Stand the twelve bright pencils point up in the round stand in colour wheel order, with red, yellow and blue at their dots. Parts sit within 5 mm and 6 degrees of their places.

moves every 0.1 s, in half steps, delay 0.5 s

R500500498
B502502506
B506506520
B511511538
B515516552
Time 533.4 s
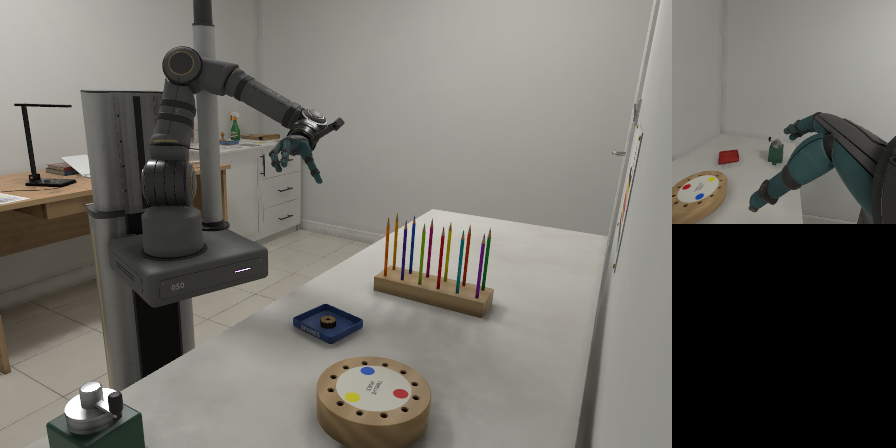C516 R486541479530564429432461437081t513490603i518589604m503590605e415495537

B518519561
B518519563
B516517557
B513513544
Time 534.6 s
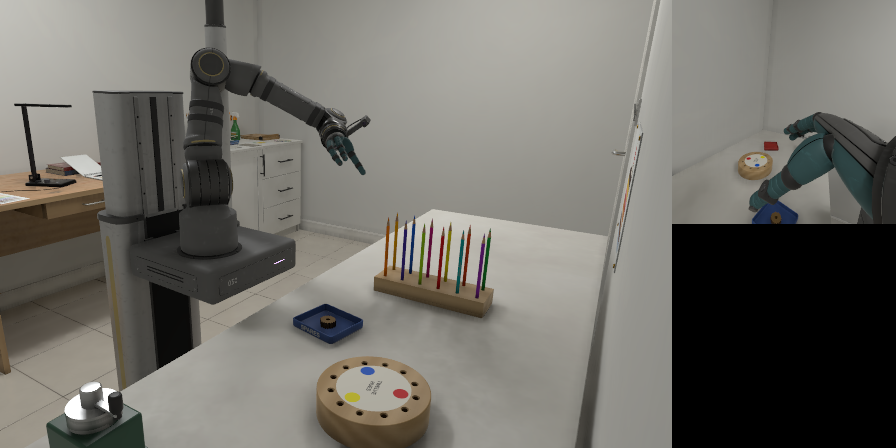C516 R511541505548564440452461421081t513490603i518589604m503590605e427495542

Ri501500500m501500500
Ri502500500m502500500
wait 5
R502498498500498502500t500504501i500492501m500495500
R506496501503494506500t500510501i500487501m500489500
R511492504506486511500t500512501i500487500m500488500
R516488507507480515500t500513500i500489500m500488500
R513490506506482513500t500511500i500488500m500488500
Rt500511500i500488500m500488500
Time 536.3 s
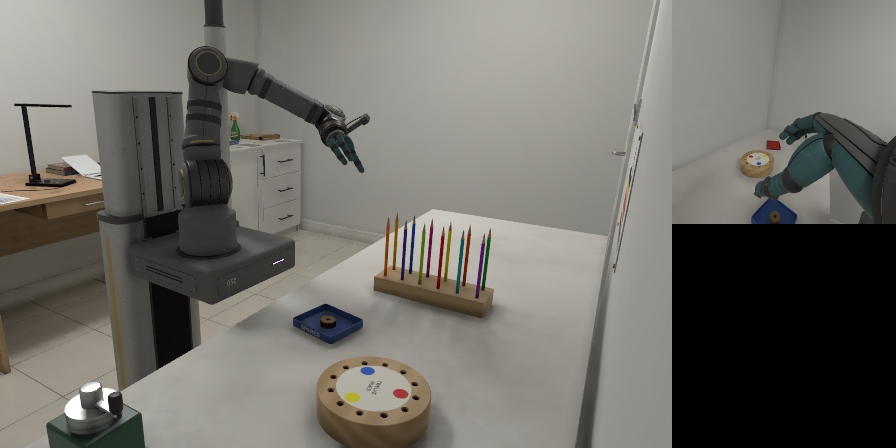C516 R513540506548568445460461417056t513504605i520572605m505575605e426493539

Rt500504500m500496500
Rt500503499m500497499
Rt500506499i500497499m500497499
R501498496t500501500i501500500m500499500
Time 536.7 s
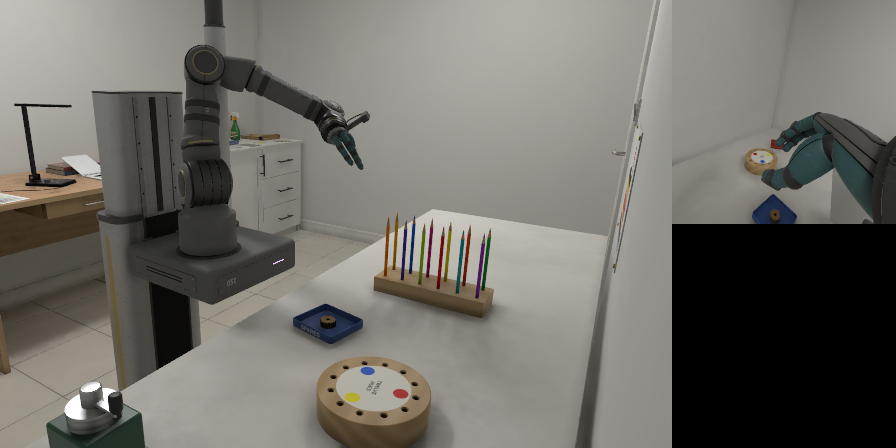C516 R514539507548570447464461415029t513517605i520559605m505560605e426493538

Ri500501500
hold
R499500496m500501500
hold
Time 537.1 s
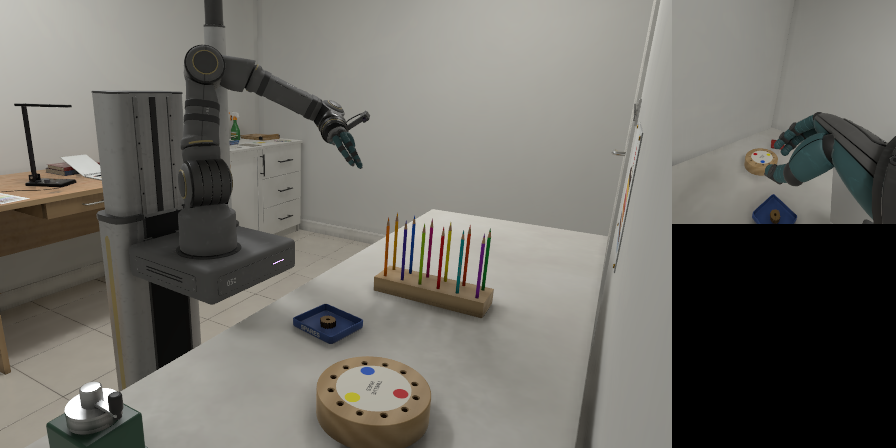C516 R514539507548570447464461415020t513522604i520555605m505556605e426493538

hold
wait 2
R504498499501494504500
R509494503504488510500
R516488507505478517500
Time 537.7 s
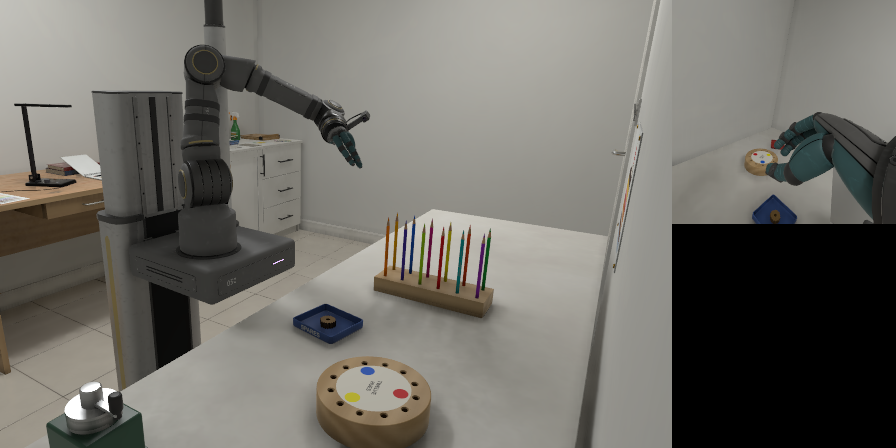C516 R513539506549570447464461415020t513523605i520556605m505556605e425493538

R522480512506466525500
R530472519508454531500
R535464524506442535500e463496474
R537456528502432536500e462496466
R537450528498422537500e460496456
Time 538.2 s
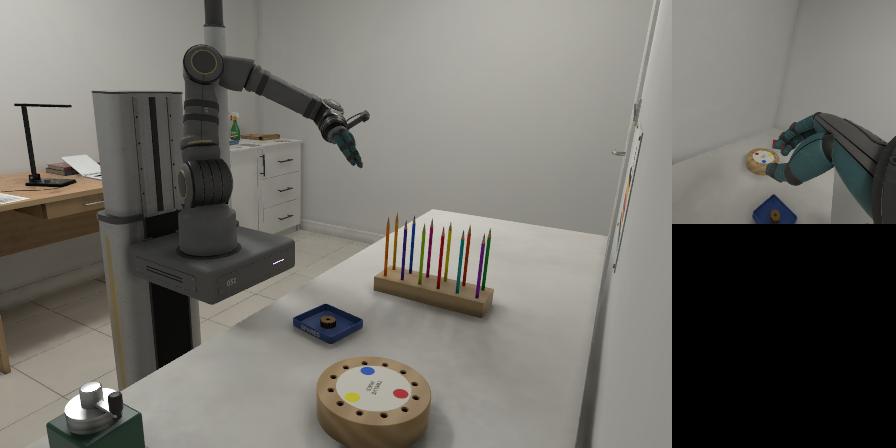C516 R514539507548572451470461413020t513523605i520556605m505556605e425493537

R537444526492416536500e461496452
R537440524485412533500e464496445
R534438518481412528500e470498442
R531440513475416521500e475498441
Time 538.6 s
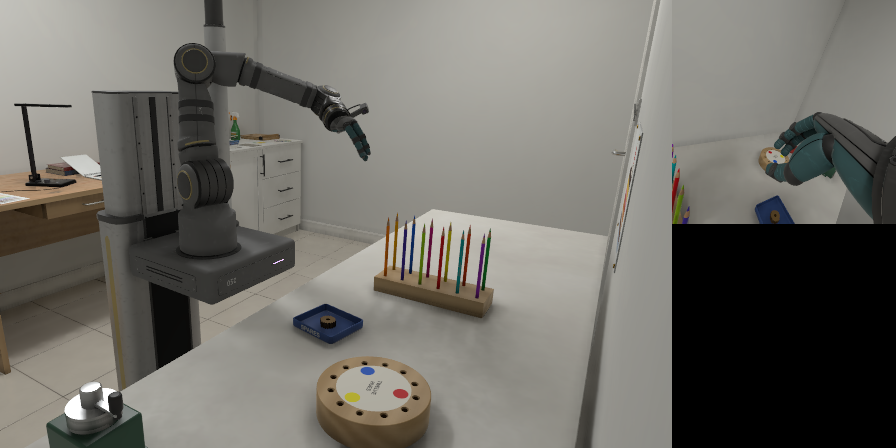C516 R519534511546582466503461408020t513523605i520556605m505556605e420493533

R530444507474422515500e482500442
R527452503473432509500e488500445
R524460498475442506500e494500452
R520470497478454502500e497500462
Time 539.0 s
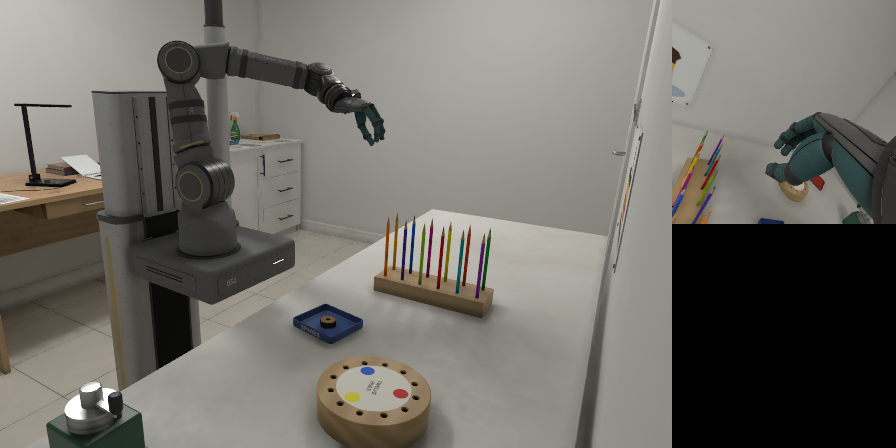C516 R525525516541589482551461423020t513523605i520556605m505556605e414492525

R515478495484466501500e499500472
R510486496490480500500e499500482
hold
hold
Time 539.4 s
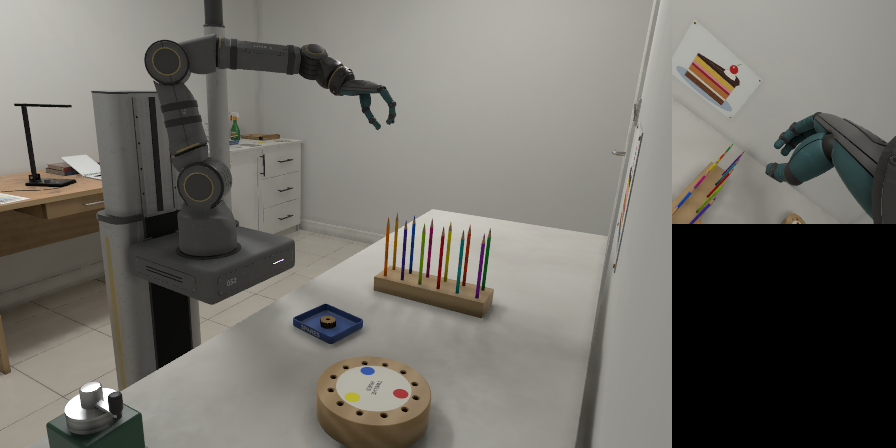C516 R529517518541590485578457455020t513523605i520556605m505556605e412492517

hold
hold
R502502498
R502510498e500510500
